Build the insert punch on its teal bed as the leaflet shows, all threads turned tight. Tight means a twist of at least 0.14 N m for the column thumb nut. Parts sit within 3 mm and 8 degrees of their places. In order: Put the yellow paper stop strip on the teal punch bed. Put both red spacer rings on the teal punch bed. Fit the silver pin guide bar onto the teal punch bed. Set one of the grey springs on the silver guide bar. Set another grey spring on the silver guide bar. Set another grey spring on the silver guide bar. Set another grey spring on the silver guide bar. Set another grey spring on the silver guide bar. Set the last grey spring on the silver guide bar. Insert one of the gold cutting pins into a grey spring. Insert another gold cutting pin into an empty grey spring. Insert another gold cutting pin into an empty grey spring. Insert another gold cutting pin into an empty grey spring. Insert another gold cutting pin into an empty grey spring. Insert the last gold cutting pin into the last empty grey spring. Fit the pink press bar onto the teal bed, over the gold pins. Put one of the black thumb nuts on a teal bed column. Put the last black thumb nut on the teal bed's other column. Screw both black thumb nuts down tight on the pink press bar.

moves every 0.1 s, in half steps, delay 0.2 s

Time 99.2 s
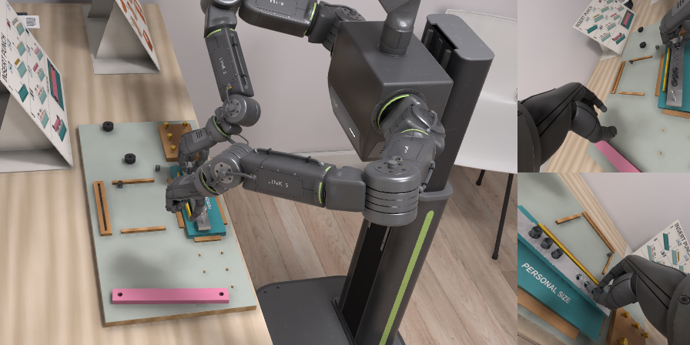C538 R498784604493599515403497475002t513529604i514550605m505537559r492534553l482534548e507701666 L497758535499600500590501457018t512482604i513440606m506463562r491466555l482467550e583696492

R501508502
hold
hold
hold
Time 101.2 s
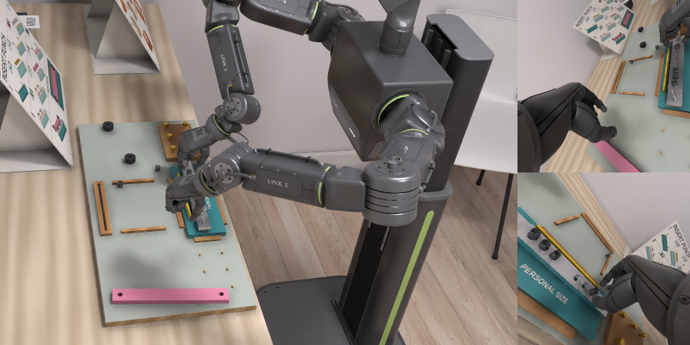C538 R497781604494599515403498474011t513523604i513556605m505536562r492534555l482534549e508696664 L497758535499600500590501457018t512482604i513440606m506463562r491466555l482467550e583696492

R415448550487476492500e524498621
R403502556485476492500e512554618
R413558550485476492500
R437596538487476494500e496602563
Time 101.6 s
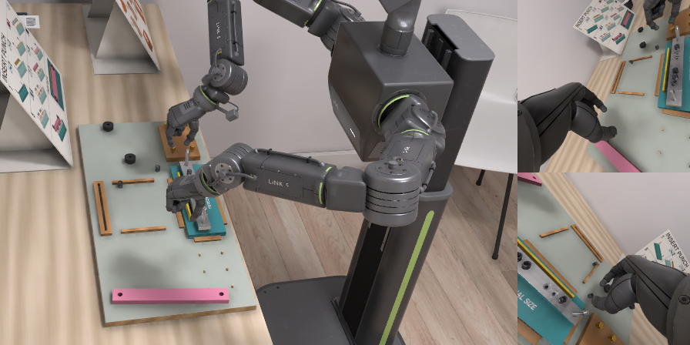C538 R488768609496600509407500464011t513522604i513556605m505536562r492534555l482533550e512688678 L497758535499600500590501457018t512482604i513440606m506463562r491466555l482467550e583696492

R464604525490480495500e494600540
R485586513
R496558508496494499500
hold
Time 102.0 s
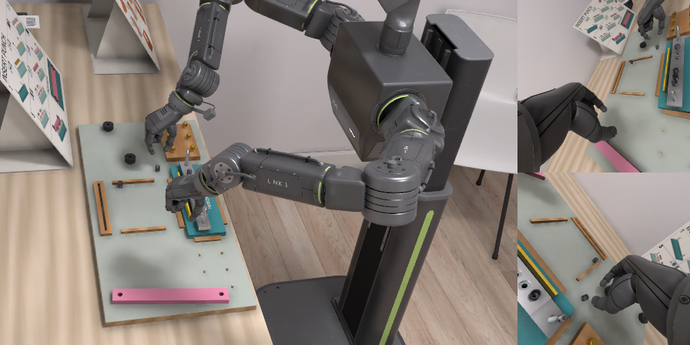C538 R478781614500600502412501452011t513522604i513556605m505536562r492534555l482533550e512701690 L496758535499600500590501457018t512482604i513440606m506463562r491466555l482467550e583696492

hold
hold
hold
hold
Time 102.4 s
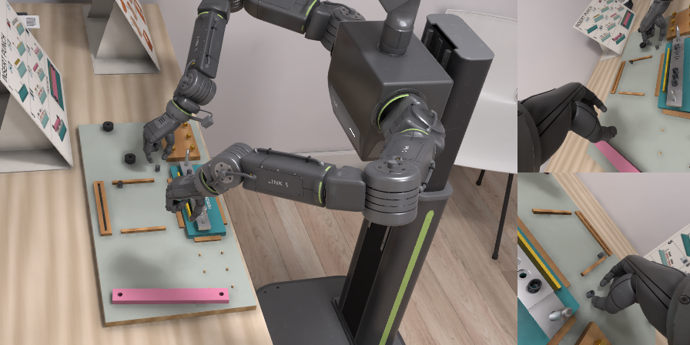C538 R478787614500600501413500451011t513522604i513556605m505536562r492534555l482533550e511708692 L497758535499600500590501457018t512482604i513440606m506463562r491466555l482467550e583696492

R504512499
R504524499
R504530499
R502526499
R502518499
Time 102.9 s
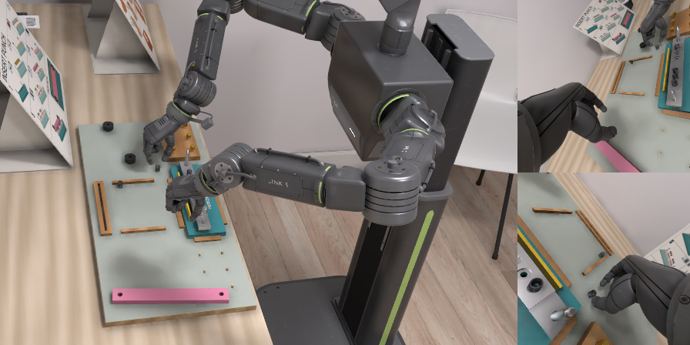C538 R478789614500600500413500451011t513522604i513556605m505536562r492534555l482533550e511709691 L497758535499600500590501457018t512482604i513440606m506463562r491466555l482467550e583696492

R503510501
R503506501
hold
hold
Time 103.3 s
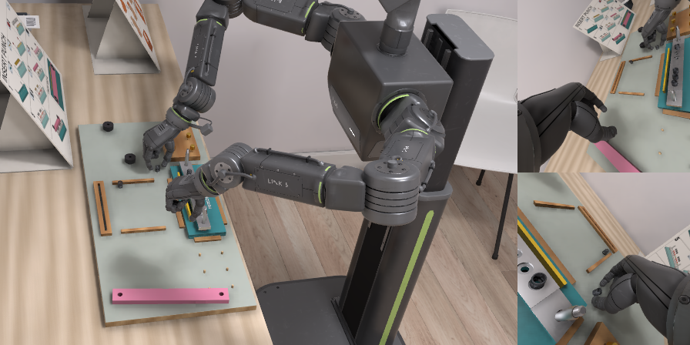C538 R478792614500600500413500451011t513522604i513556605m505536562r492534555l482533550e511711691 L497758535499600500590501457018t512482604i513440606m506463562r491466555l482467550e583696492

hold
hold
Rt500504500i501495500
hold
Ri500495500
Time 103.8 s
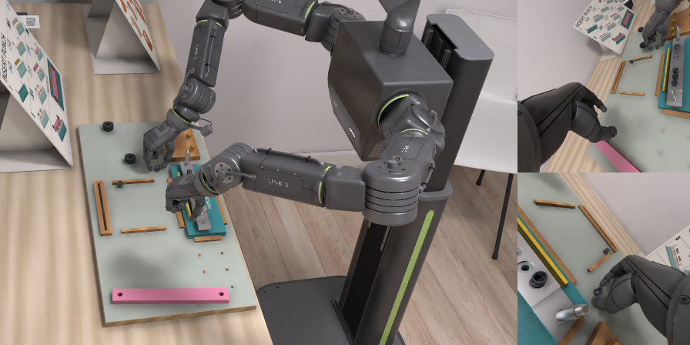C538 R478793614500600500413500451011t513522604i513556605m505536562r492534555l482533550e511712691 L497758535499600500590501457018t512482604i513440606m506463562r491466555l482467550e583696492

Rt500503500i500496500
Rt500503500
hold
Rt499500500i500498499
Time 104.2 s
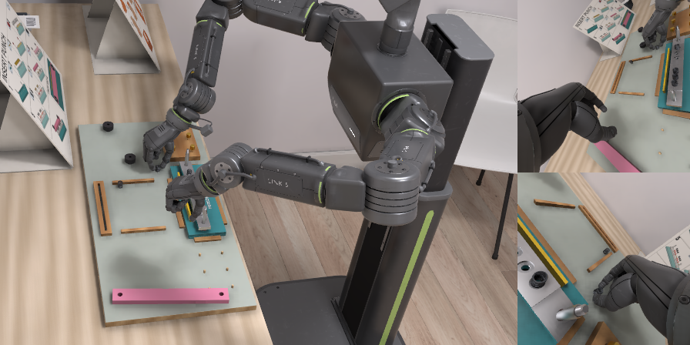C538 R478793614500600500413500451004t513527604i513550606m505536562r492534555l482533550e511712691 L497758535499600500590501457018t512482604i513440606m506463562r491466555l482467550e583696492

Rt500501500i501496499m500500499r500500499l500500499
Rt500502499m500500498r500500498l500500498
hold
R501488502t501503499m500500498r500500498
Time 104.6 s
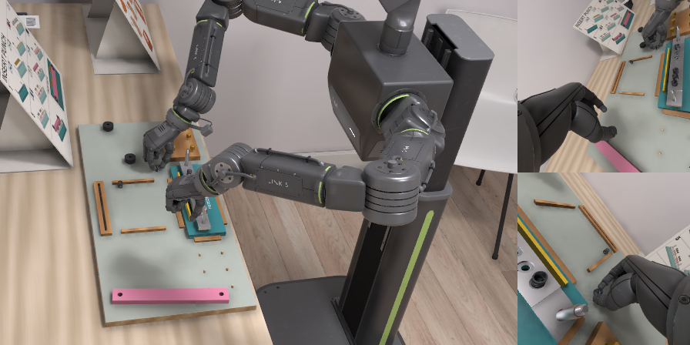C538 R478793614500600500413500451003t512527604i514549605m505537562r492534555l482533550e511712691 L497758535499600500590501457018t512482604i513440606m506463562r491466555l482467550e583696492

R503468501l501501499
R502434499500504500500e505458509
R504396499500508500500e510438511
R508368497500514500500e514422510
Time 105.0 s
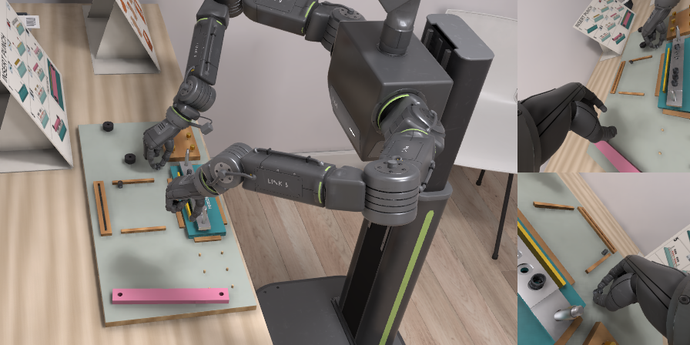C538 R478790614500600500413500451003t513527604i514548605m505537560r492534553l482533548e511711691 L497758535499600500590501457018t512482604i513440606m506463562r491466555l482467550e583696492

R515354493500516500500e518418509
R530360482500516500500e515420495
R552378466500516500500e509428478
R575414447500514500500e499442454
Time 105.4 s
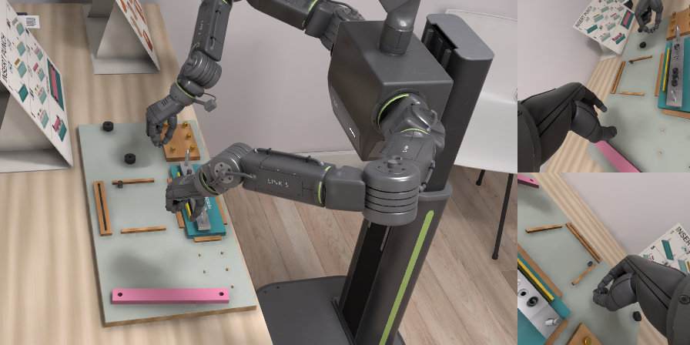C538 R479771613500600500410500457003t513527604i514548605m505537559r492534553l482534548e513700693 L497758535499600500590501457018t512482604i513440606m506463562r491466555l482467550e583696492

R595460432502514499500e486460427
R596514434502514499500
R577572447500514500500
R552610466500514500500
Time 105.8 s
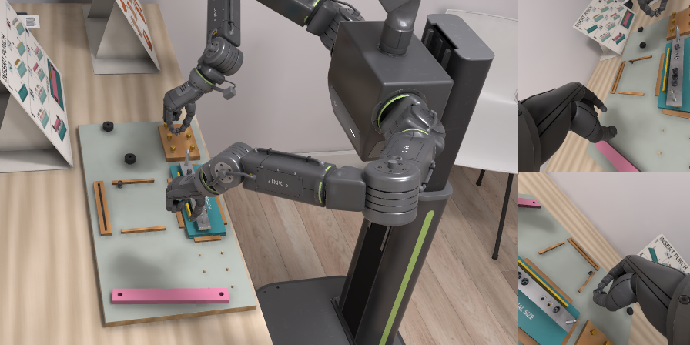C538 R490758605500600500406500465003t513527604i514548605m505537559r492534553l482534548e514690688 L497758535499600500590501457018t512482604i513440606m506463562r491466555l482467550e583696492

R530628482497514499500e470576436
R516616492497512499500
R510588499498508501500
R507554502500504500500
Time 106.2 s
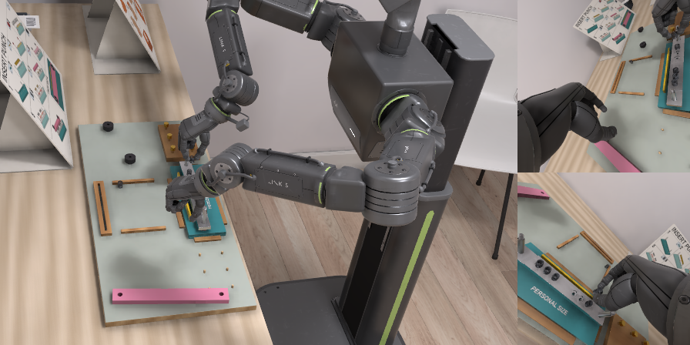C538 R498774599500600500404500472003t513527604i514548605m505537559r492534553l482534548e509697675 L497758535499600500590501457018t512482604i513440606m506463562r491466555l482467550e583696492

hold
hold
R501502502
R501500502
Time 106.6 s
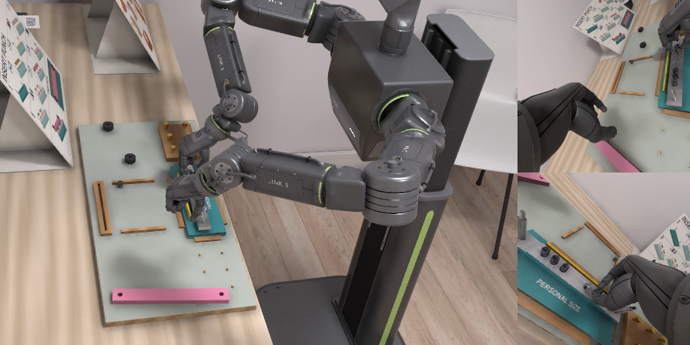C538 R499783599500600500403500475003t513527604i514548605m505537559r492534553l482534548e507704671 L497758535499600500590501457018t512482604i513440606m506463562r491466555l482467550e583696492

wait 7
R501500502
R498500501
R498504501
R499506503
R501508502
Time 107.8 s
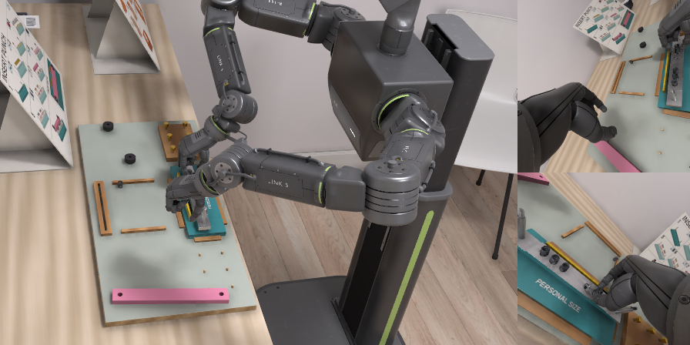C538 R498784599500600500403500475003t513527604i514548605m505537559r492534553l482534548e507705671 L497758535499600500590501457018t512482604i513440606m506463562r491466555l482467550e583696492

R501508502
hold
R503504501
hold
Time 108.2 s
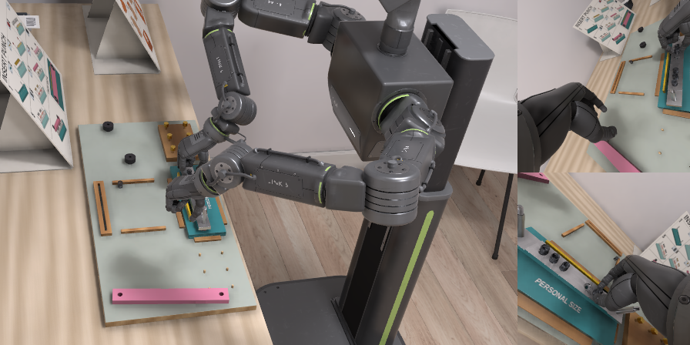C538 R498785599500600500403500475003t513527604i514548605m505537559r492534553l482534548e507706671 L497758535499600500590501457018t512482604i513440606m506463562r491466555l482467550e583696492

hold
hold
Rt501502500i500498500
Rt500501500i500499500
Rt500499500i500501500
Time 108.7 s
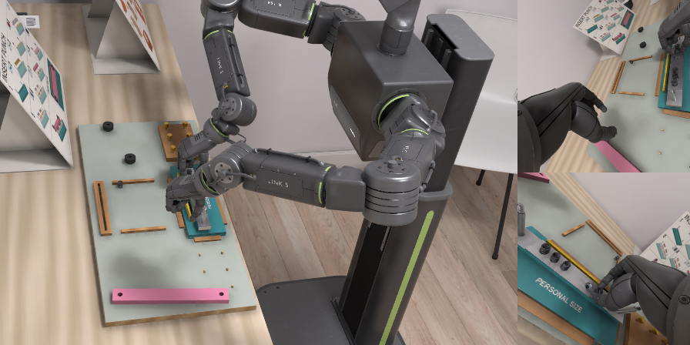C538 R498785599500600500403500475003t513527604i514548605m505537559r492534553l482534548e507706671 L497758535499600500590501457018t512482604i513440606m506463562r491466555l482467550e583696492

Rt500498500
Rt500498500i500502500
Rt500497500i500503500
Rt500497500i500504500
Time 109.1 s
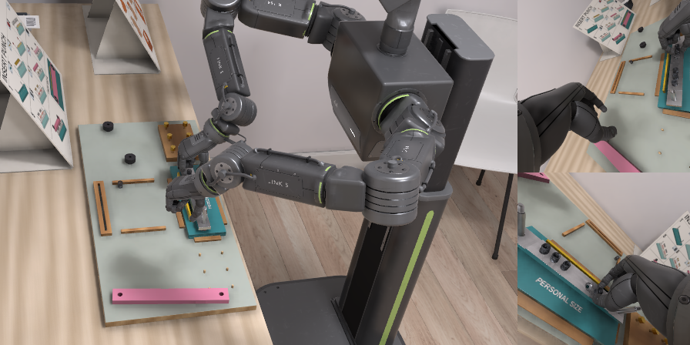C538 R498785599500600500403500475004t513526604i514549606m505537559r492534553l482534548e507706671 L497758535499600500590501457018t512482604i513440606m506463562r491466555l482467550e583696492

Rt500499500i499504500
Ri499505500m500500501r500500501
Rm500500502r500500502l500500501
R501496502t500499500
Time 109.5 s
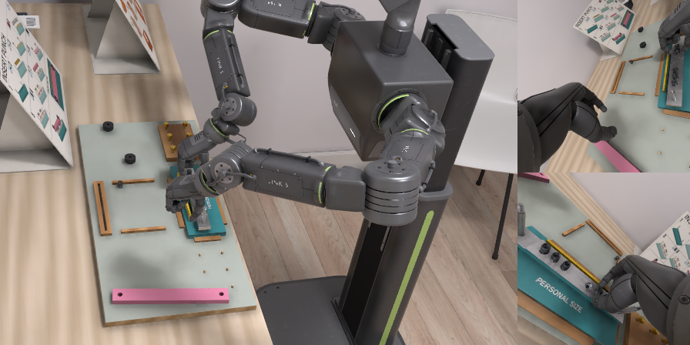C538 R498785599500600500403500475009t513523604i513553605m505537559r492534553l482534548e507706671 L497758535499600500590501457018t512482604i513440606m506463562r491466555l482467550e583696492

R501482502m500500502l500500501
R499460503r500500501l500500501
R487428500e509452514
R470404499e513438521
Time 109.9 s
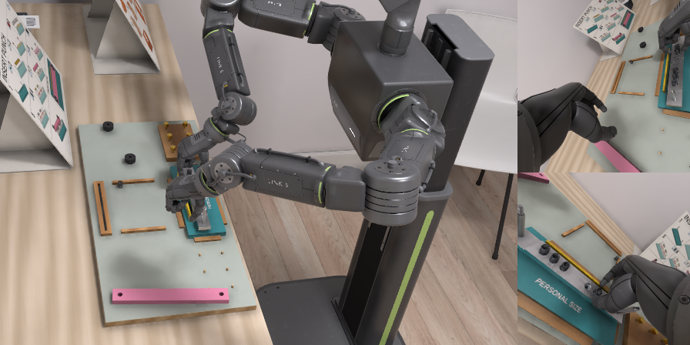C538 R498784599500600500403500475011t513523604i513556605m506537562r492534555l482534549e507706671 L497758535499600500590501457018t512482604i513440606m506463562r491466555l482467550e583696492

R434404497l500499501e515440518
R399420494
R370450491
R357478489
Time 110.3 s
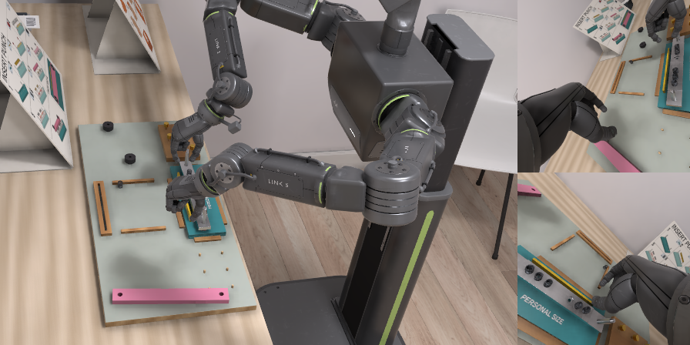C538 R492771599500600500403500475011t513523604i513556605m506537562r492534555l482533550e508698674 L497758535499600500590501457018t512482604i513440606m506463562r491466555l482467550e583696492

R358516491e490528470
R369550493
R399586496
R430606498
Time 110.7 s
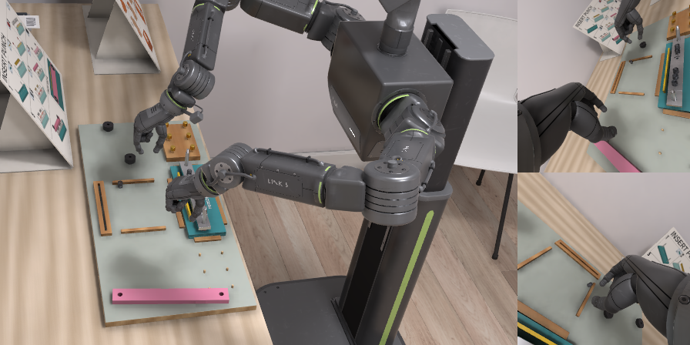C538 R470768596501600501403501475011t513523604i513556605m506537562r492534555l482533550e508697673 L497758535499600500590501457018t512482604i513440606m506463562r491466555l482467550e583696492

R462598500
R484576501
R496546501
hold
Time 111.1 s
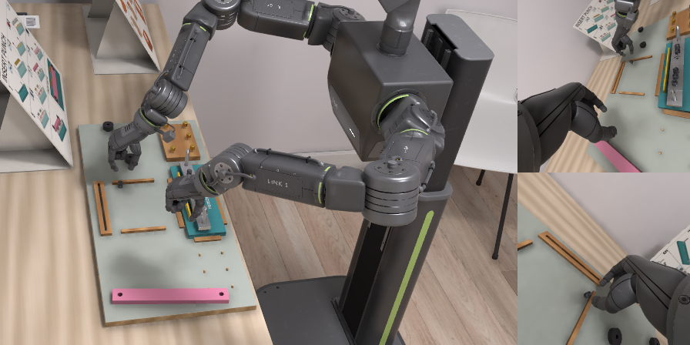C538 R459783595501600500403501475011t513523604i513556605m506537562r492534555l482533550e506707667 L496758535499600500590501457018t512482604i513440606m506463562r491466555l482467550e583696492

hold
hold
hold
hold
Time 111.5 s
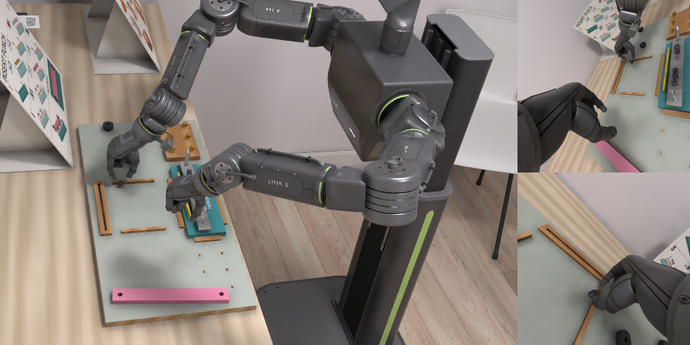C538 R458787595500600500403500475011t513523604i513556605m506537562r492534555l482533550e506711666 L497758535499600500590501457018t512482604i513440606m506463562r491466555l482467550e583696492

R499510503e499506492
R494522502e499510485
R494528502
R496526501
R499520503
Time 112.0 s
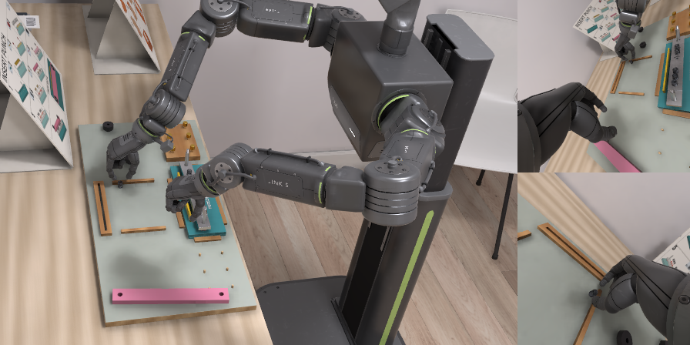C538 R458788595500600500403500475011t513523604i513556605m506537562r492534555l482533550e506711665 L497758535499600500590501457018t512482604i513440606m506463562r491466555l482467550e583696492

hold
R503506501
R503502501
hold
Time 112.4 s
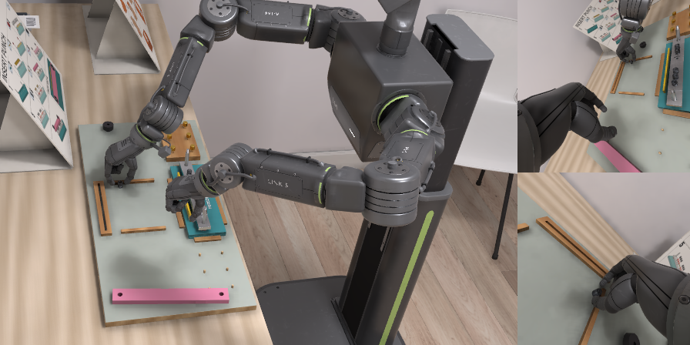C538 R457792595500600500403500475011t513523604i513556605m506537562r492534555l482533550e506713664 L497758535499600500590501457018t512482604i513440606m506463562r491466555l482467550e583696492

hold
hold
Rt500504500i500495500
hold
Rt500504500i500495500
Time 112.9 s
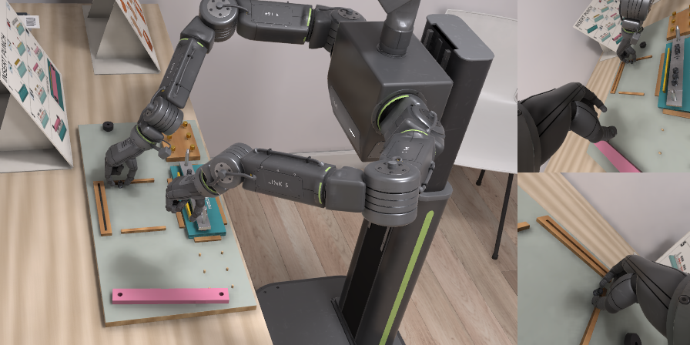C538 R457793595500600500403500475011t513523604i513556605m506537562r492534555l482533550e506714664 L497758535499600500590501457018t512482604i513440606m506463562r491466555l482467550e583696492

Rt500504500i500496500
hold
Rt500501500i500497499
Rt500502500i501496499m500500499r500500499l500500499
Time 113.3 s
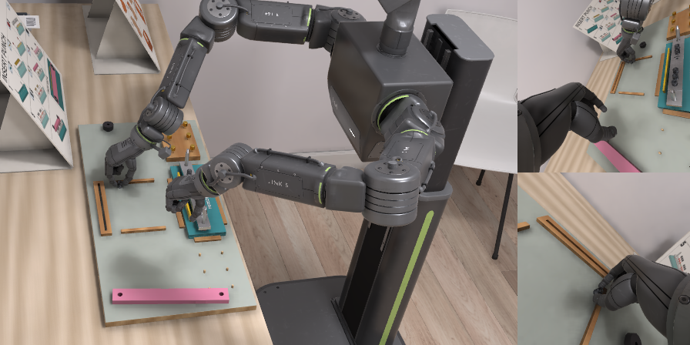C538 R457793595500600500403500475004t513527604i513550606m506537562r492534555l482533550e506714664 L497758535499600500590501457018t512482604i513440606m506463562r491466555l482467550e583696492

Rt500503499i501496499m500500498r500500498l500500498
hold
Rm500500498
R503488501r500501499l501501499
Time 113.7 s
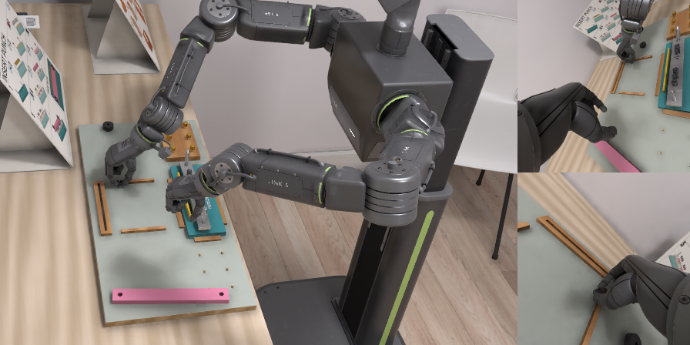C538 R457793595500600500403500475002t513528604i514549605m506537561r492534554l482533549e506714664 L497758535499600500590501457018t512482604i513440606m506463562r491466555l482467550e583696492

R503472501
R507444502
R513412502
R530390502e506434523
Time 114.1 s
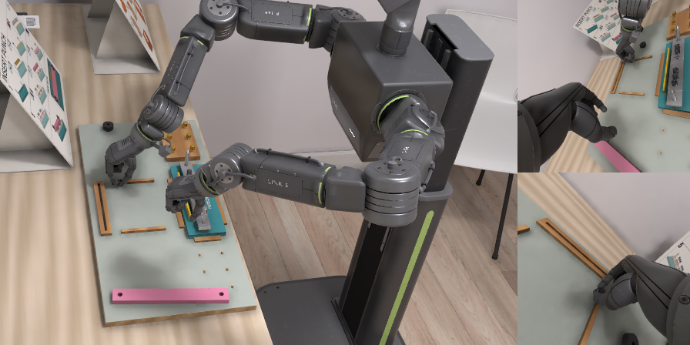C538 R457790595500600500403500475002t513528604i514549605m506537560r492534553l482534548e506713664 L497758535499600500590501457018t512482604i513440606m506463562r491466555l482467550e583696492

R553384501e510426530
R580398500e513426525
R605424499
R624452498
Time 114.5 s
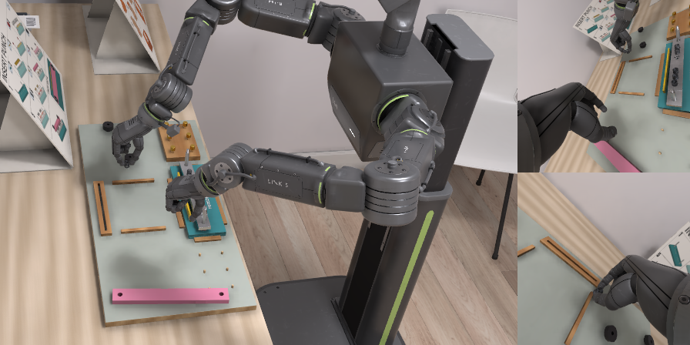C538 R462774595500600500403500475002t513528604i514549605m506537560r492535553l482534547e507704668 L497758535499600500590501457018t512482604i513440606m506463562r491466555l482467550e583696492

R635480499
R637506498e503488495
R632534498e497506478
R613558498e492524469
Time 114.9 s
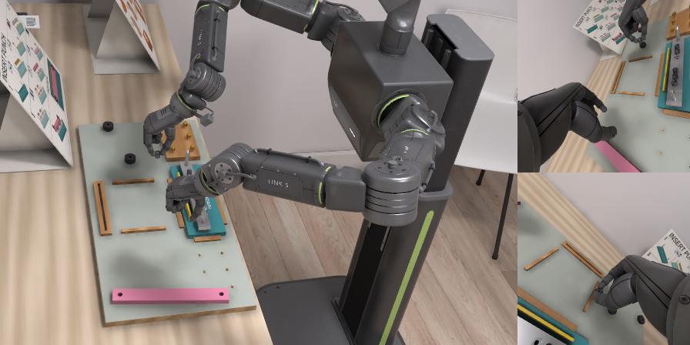C538 R481767595499600500403499475002t513528604i514549605m506537559r492535553l482534547e508696672 L497758535499600500590501457018t512482604i513440606m506463562r491466555l482467550e583696492

R584580499t502503499e489544466
R553582501e489550468
R528568501
R513544502
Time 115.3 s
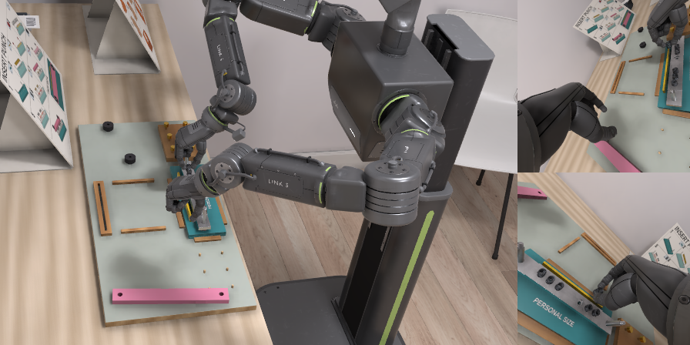C538 R497776594500600500403500475002t513528604i514549605m506537559r492535553l482534547e508698669 L497758535499600500590501457018t512482604i513440606m506463562r491466555l482467550e583696492

hold
hold
hold
hold
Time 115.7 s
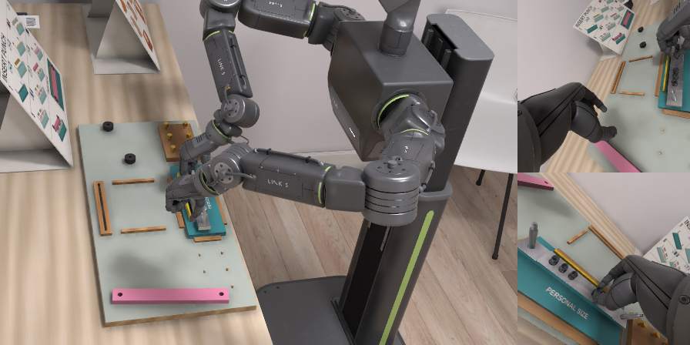C538 R500783594500600500403500475002t514528604i514549605m506537559r492535553l482534547e507704666 L497758535499600500590501457018t512482604i513440606m506463562r491466555l482467550e583696492

Rt499503499i500497499
hold
hold
hold
hold
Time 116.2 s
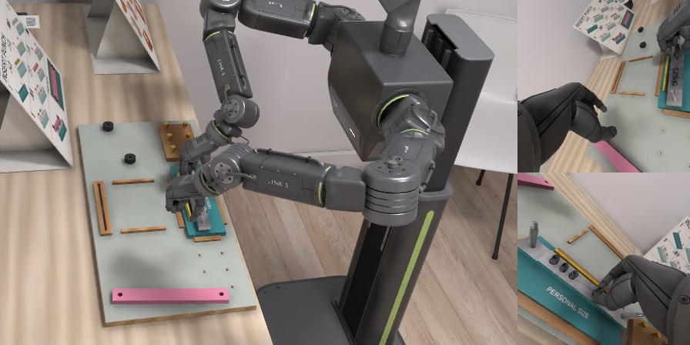C538 R500783594500600500403500475002t513528604i513549605m506537559r492535553l482534547e507704666 L497758535499600500590501457018t512482604i513440606m506463562r491466555l482467550e583696492

R501500504
R501502504
hold
R501500502
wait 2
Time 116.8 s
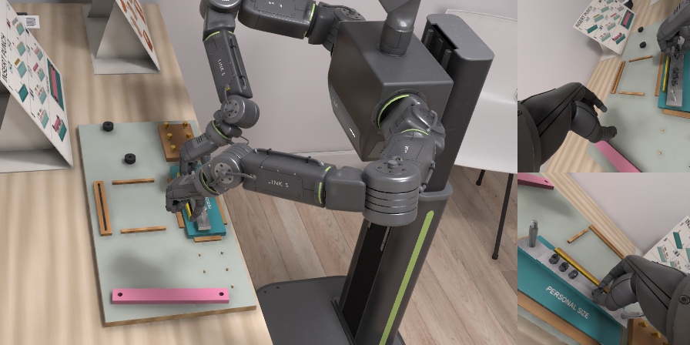C538 R500784595500600500403500475002t513528604i513549605m506537559r492535553l482534547e507704666 L497758535499600500590501457018t512482604i513440606m506463562r491466555l482467550e583696492

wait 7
R501502502
R501504502
R501506502
R503506501
R503506501
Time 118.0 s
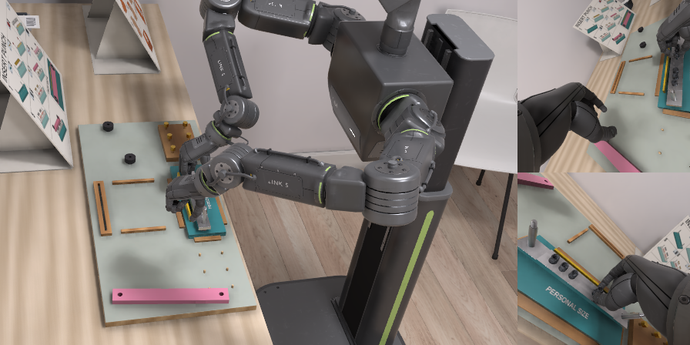C538 R500784595500600500403500475002t513528604i513549605m506537559r492535553l482534547e507704666 L497758535499600500590501457018t512482604i513440606m506463562r491466555l482467550e583696492

hold
hold
hold
hold
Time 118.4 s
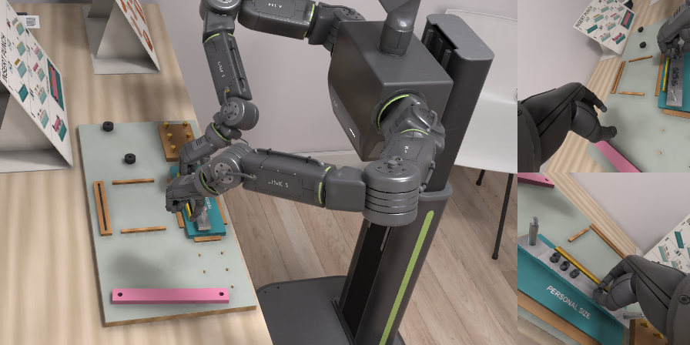C538 R500785594500600500403500475002t513528604i513549605m506537559r492535553l482534547e506705666 L497758535499600500590501457018t512482604i513440606m506463562r491466555l482467550e583696492

Rt500501500i500499500
Rt500501500i500500501
Rt500499500i500501500
Rt500498500i500502500
Rt500497500i500502499
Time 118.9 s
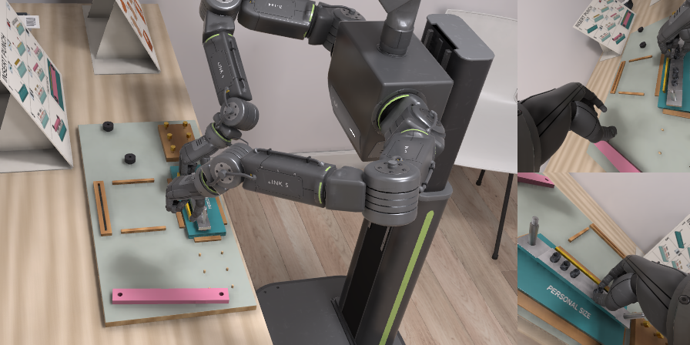C538 R500785594500600500403500475003t513528604i513549606m506537559r492535553l482534547e506705666 L497758535499600500590501457018t512482604i513440606m506463562r491466555l482467550e583696492

Rt500497500i499503500
Rt500497500i499505500m500500501r500500501l500500501
Rm500500502
Rr500500502
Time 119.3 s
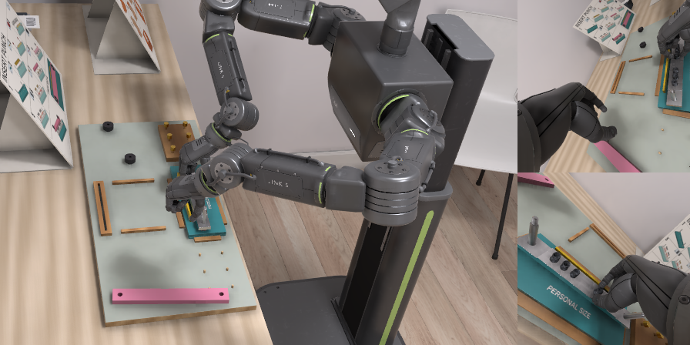C538 R500785594500600500403500475007t513525604i513552606m506537559r492535553l482534547e506705666 L497758535499600500590501457018t512482604i513440606m506463562r491466555l482467550e583696492

Ri500502500m500500502l500500501
R501490502
R501472502r500499501
R496448514l500499501
R489422535e513448551
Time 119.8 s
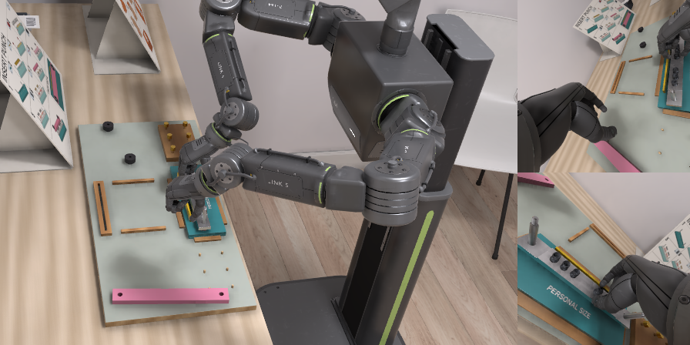C538 R500785594500600500403500475010t513523604i513556606m506537562r492535555l482534549e506705666 L497758535499600500590501457018t512482604i513440606m506463562r491466555l482467550e583696492

R478420566e520442586
R464434601e531454616
R454462627e540476637
R448488640e548496642
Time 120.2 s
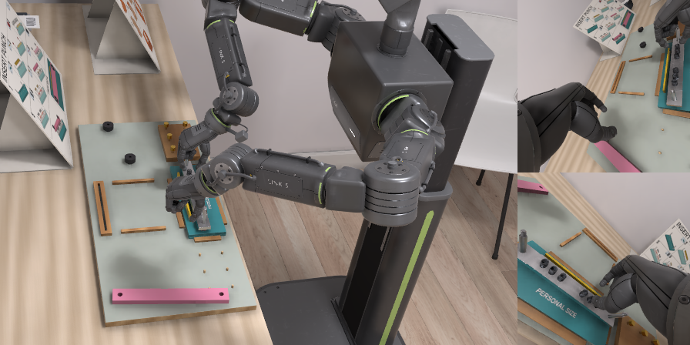C538 R498775598500600500403500475011t513523604i513556606m506537562r492534555l482533550e508699672 L497758535499600500590501457018t512482604i513440606m506463562r491466555l482467550e583696492

R450518635e548520630
R459550617e541554611
R470566588e529562579
R482566554
